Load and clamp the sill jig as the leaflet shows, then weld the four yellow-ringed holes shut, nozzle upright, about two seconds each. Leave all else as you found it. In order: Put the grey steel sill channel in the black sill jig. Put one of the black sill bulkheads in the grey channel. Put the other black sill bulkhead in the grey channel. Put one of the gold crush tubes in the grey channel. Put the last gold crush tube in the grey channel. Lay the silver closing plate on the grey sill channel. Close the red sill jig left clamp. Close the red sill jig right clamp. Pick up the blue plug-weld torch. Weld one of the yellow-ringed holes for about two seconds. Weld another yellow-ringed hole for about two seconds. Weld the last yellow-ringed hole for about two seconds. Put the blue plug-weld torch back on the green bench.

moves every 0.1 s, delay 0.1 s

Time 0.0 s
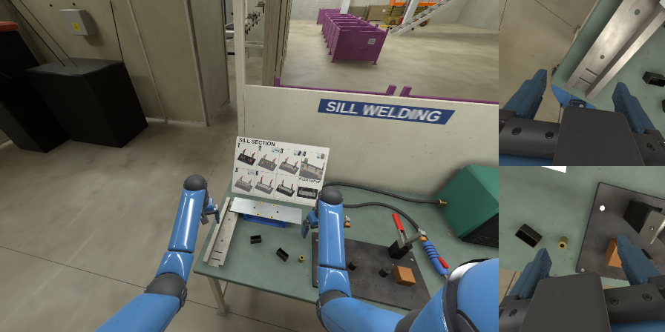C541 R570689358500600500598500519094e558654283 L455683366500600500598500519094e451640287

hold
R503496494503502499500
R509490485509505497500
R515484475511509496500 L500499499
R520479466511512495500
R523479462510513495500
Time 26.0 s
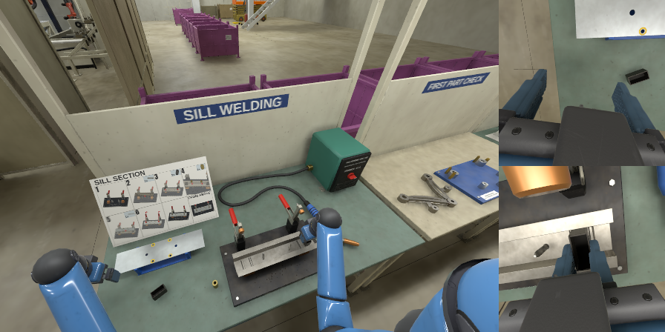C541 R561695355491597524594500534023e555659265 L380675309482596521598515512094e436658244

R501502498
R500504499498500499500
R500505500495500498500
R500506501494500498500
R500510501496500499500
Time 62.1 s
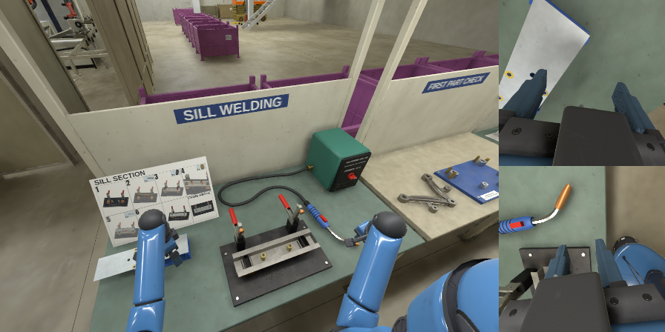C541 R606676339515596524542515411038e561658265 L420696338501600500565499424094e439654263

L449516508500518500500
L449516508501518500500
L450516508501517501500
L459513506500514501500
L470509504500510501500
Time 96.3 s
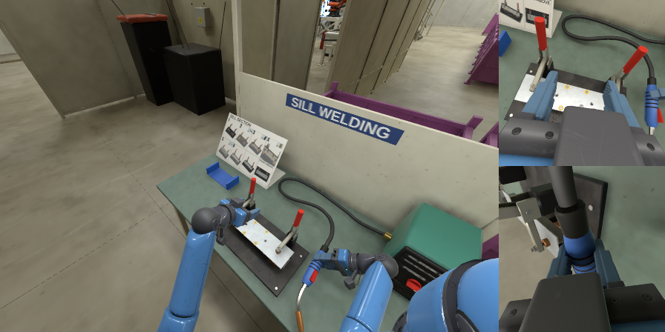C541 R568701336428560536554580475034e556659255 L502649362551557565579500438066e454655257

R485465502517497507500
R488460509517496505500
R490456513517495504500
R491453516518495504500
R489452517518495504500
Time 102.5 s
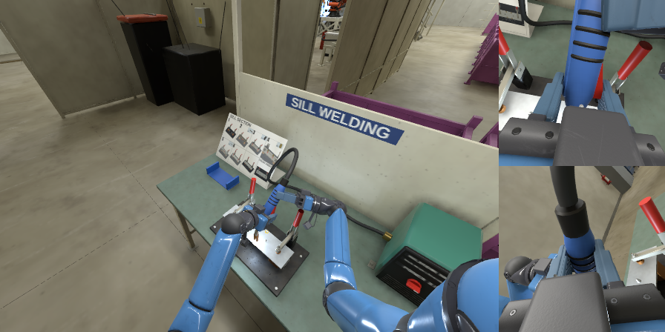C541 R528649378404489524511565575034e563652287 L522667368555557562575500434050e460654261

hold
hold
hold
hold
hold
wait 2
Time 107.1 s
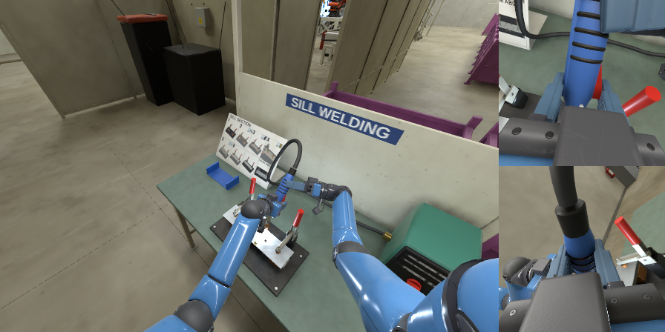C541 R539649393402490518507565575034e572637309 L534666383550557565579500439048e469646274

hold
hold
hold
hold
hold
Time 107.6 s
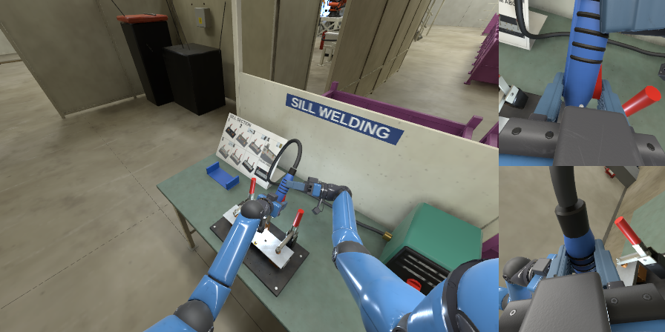C541 R539649393402490518507565575034e572637309 L534666383550557565579500439048e469646274

hold
hold
hold
hold
hold
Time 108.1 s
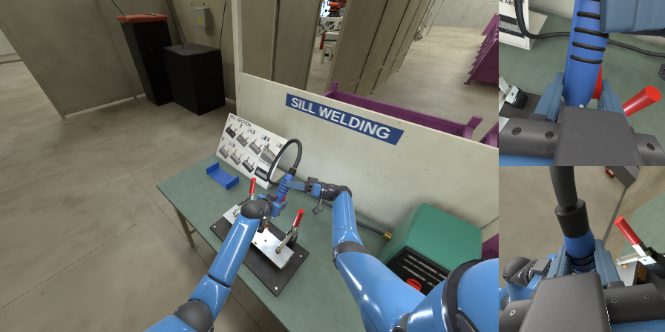C541 R539649393402490518507565575034e572637309 L534666383550557565579500439048e469646274

L499501499500500500518
hold
hold
hold
hold
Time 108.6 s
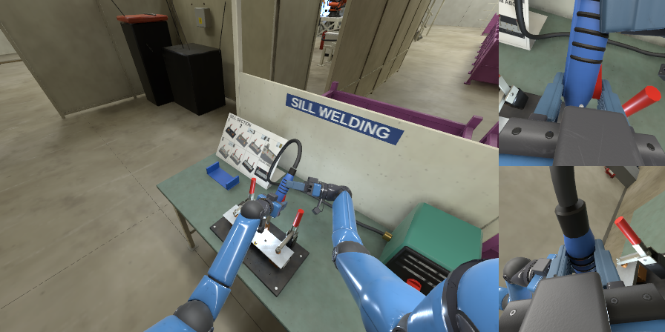C541 R539649393402489518507565575034e572637309 L534667383550557565579500439062e469646274

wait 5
L499499499
hold
L499499499
hold
hold
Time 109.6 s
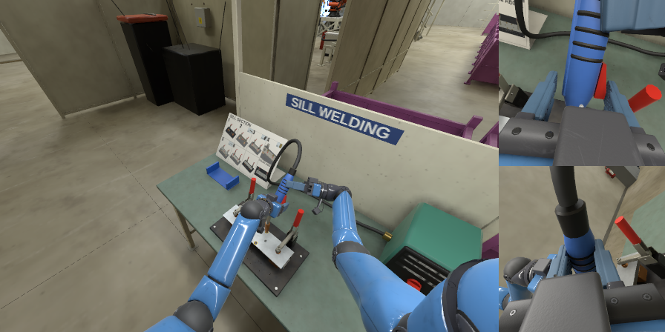C541 R539649393402489518507566575034e572637309 L533667383550557565579500439066e469646274

R497492500501500500500 L498492501
R494485503 L495485504500501500500
R489485510502501500500 L488487510500502500500
R483491515502503501500 L482494516500503500500
R480495517501503501500 L479498519500504500500
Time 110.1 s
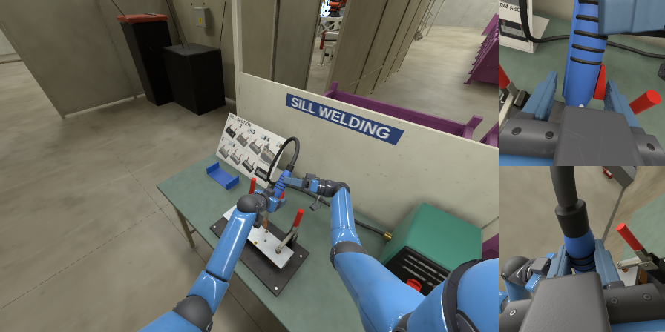C541 R533646398403490521510565575034e570637309 L528662388552557563577500436066e467644278

R481497517501503501500 L480499518500504500500
R486500513 L485502513
R491501507501501501500 L490504508500501500500
R496500502 L495502503
hold
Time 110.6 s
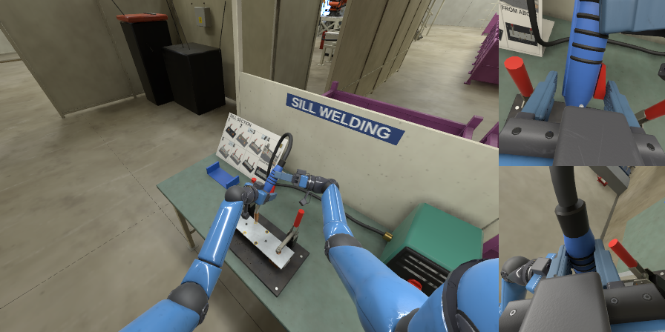C541 R528647403404491525513565575034e567634312 L522663394555557561575499434066e465641282

R500497498
hold
hold
hold
hold
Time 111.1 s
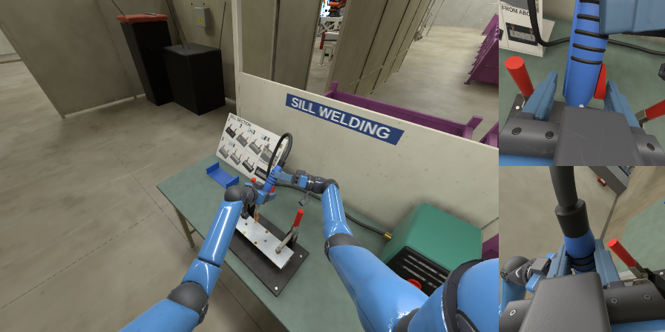C541 R528647404404491525513565575034e567634313 L522663394554557561575500434066e465641282

R499496498
hold
hold
R499497498
hold
hold
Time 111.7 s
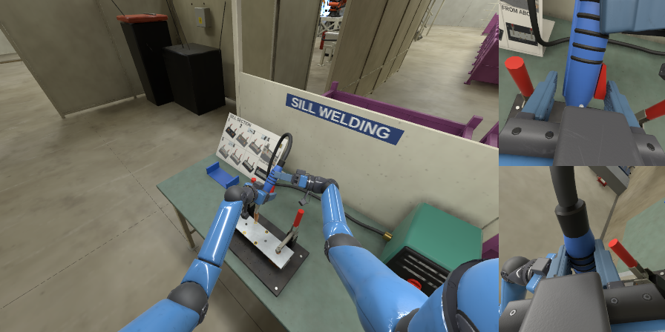C541 R528647404404491525513565575034e567634313 L522663394554557561575500434066e465641282

R499501498 L501503499
R499504498 L501506499500501500480
R499505498 L501507499
R499504499 L500506500
R499501499 L500504499
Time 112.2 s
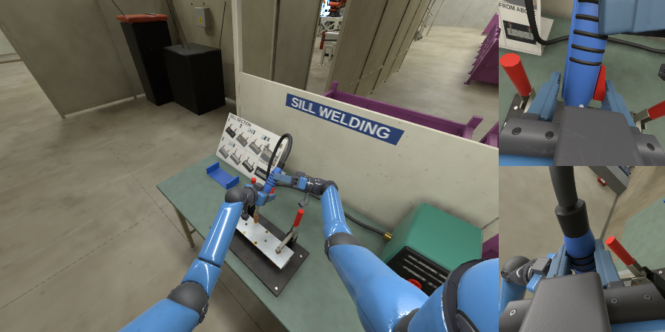C541 R528649404404490525512566574034e567633314 L522666394555557561574500433048e464641283

R499500498502499501500
L499502499
hold
hold
hold
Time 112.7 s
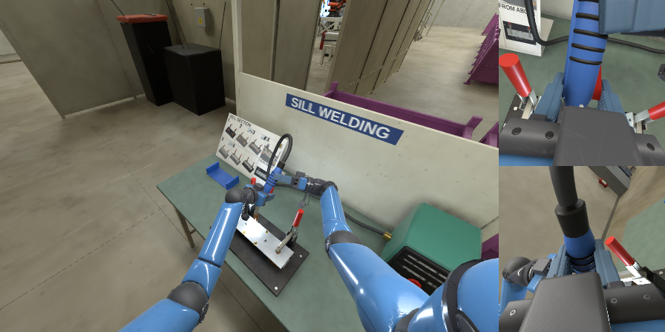C541 R528649404404489525512566575034e567633315 L522666394555557561574500433048e464641283

hold
hold
hold
hold
hold
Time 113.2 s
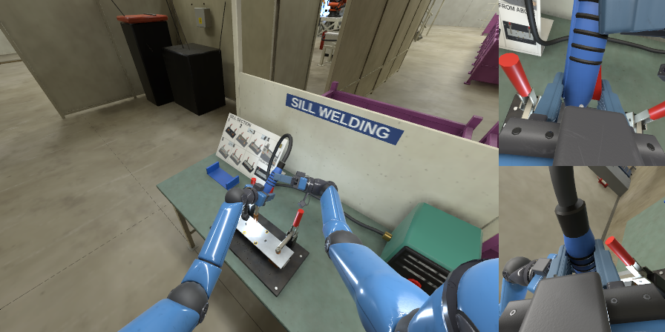C541 R528649404404489525512566575034e567633315 L522666394555557561574500433048e464641283

hold
hold
hold
hold
hold
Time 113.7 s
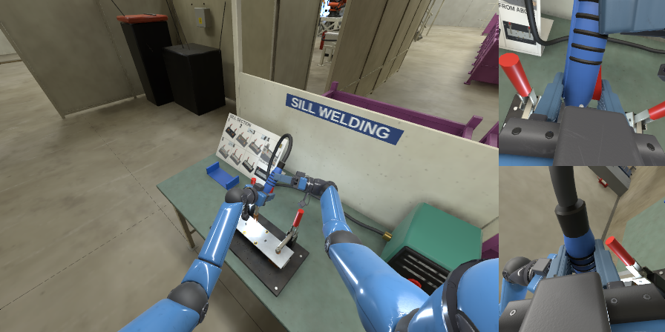C541 R528649404404489525512566575034e567633315 L522666394555557561574500433048e464641283

hold
hold
hold
L499502499500500500518
hold
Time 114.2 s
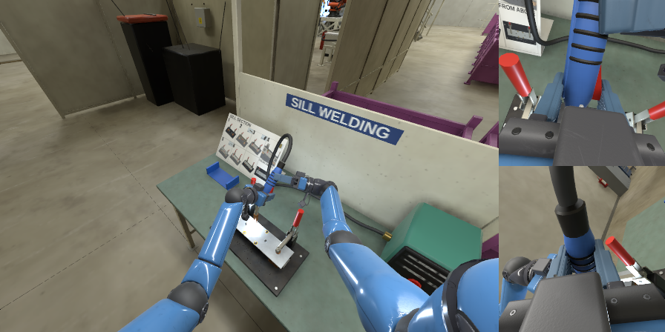C541 R528649404404489525512566575034e567633315 L522666394555557561574500433048e464641283

hold
hold
hold
hold
R495491496 L497491497500499500500
R491484493502498500500 L492484494500498500500
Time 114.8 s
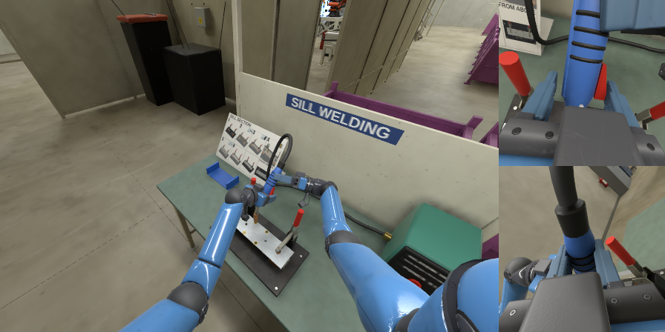C541 R527649403404490525512565575034e567634313 L522666394555557561575500434066e464642282

R483484488502495501500 L485487487500496500500
R475491483501493501500 L478494482500494500500
R472495480501493501500 L475498480500494500500
R473497480501493501500 L476500480500494500500
R479500485501494501500 L481502484500495500500
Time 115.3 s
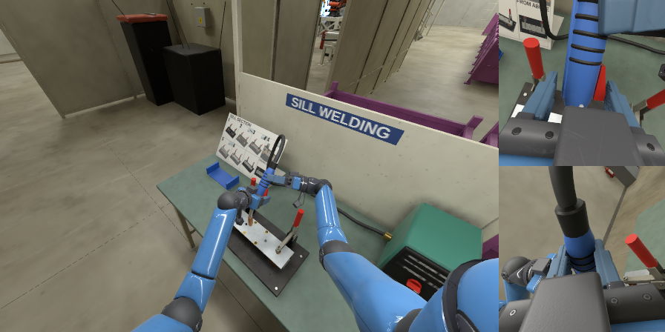C541 R515645395402490515505565575034e562639308 L511662385548557566581500442066e460649272

R486502490501496501500 L488504490500496500500
R494501495 L495503496
hold
hold
hold
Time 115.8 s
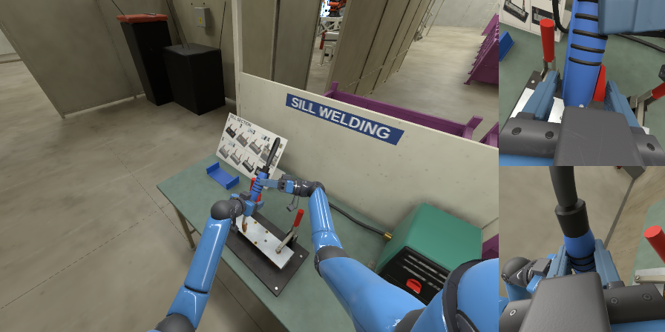C541 R512647392401490512503565576034e560640307 L507664382546557568583500444066e458651268

R499501499502498501500 L499502498
R499504499 L498505498500500500480
R500505499501499502500 L499507499
R501504499 L500506500
R500502499 L500503499
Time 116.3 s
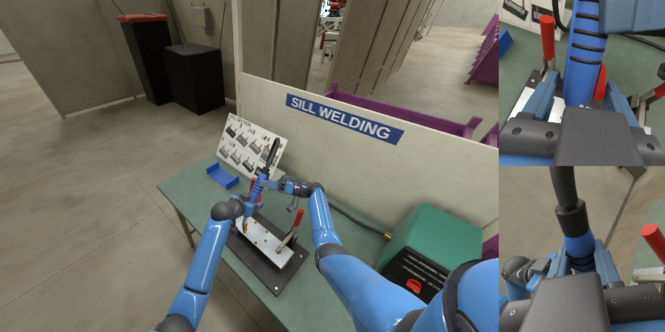C541 R512649393401489511501565576034e560639308 L507666382546557568583500444054e458651268

hold
R499500498
hold
hold
L500501499500500500500
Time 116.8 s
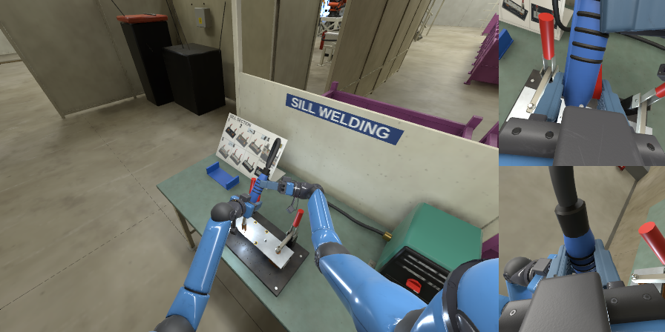C541 R512649393401488511501565576034e560639309 L507667382545557568583500445048e458651268

hold
hold
hold
hold
hold
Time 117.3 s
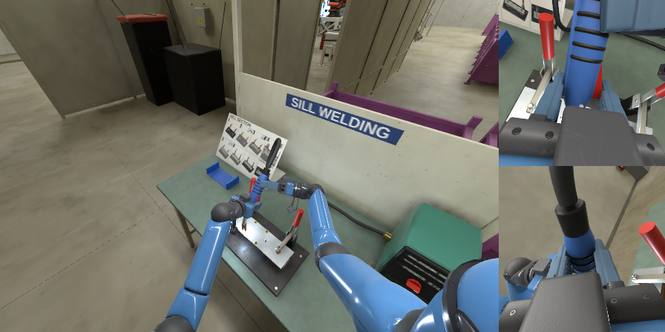C541 R512649393401488511501565576034e560639309 L507667382545557568583500445048e458651268

hold
hold
hold
hold
hold
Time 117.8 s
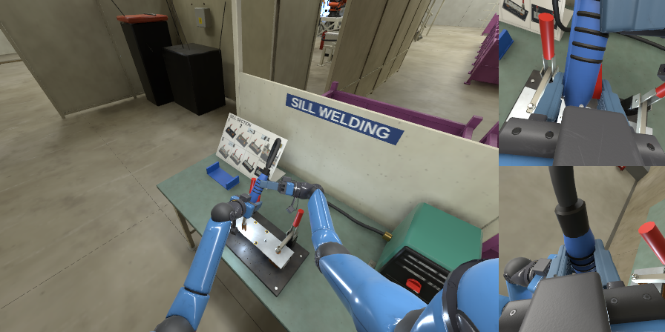C541 R512649393401488511501565576034e560639309 L507667382545557568583500445048e458651268

hold
hold
hold
L499500499500500500518
hold
